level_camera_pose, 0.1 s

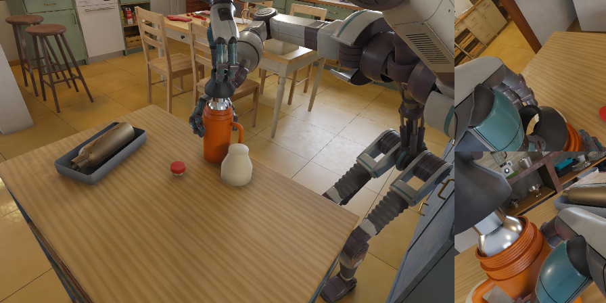R -3 467 756, 26 50 -83, -95 0 -30, 84, tips 22 7 153, 30 110 155, 6 113 154. L -4 286 754, 0 100 -1, -34 1 94, 44, tips 21 -25 153, 34 -89 154, 9 -91 154. Base. Camera 581, 3 60 80, 100 -5 0
R499617439526550417405500470084t500500500i500500500m500500500 L499572438500600499466501594044t500500500i500500500m500500500 B500500500

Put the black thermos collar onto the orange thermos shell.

R499617439526550417405500470069t503539495i500474499m500485499 L499576438500600499466501594029t503464490i498518495m499518494
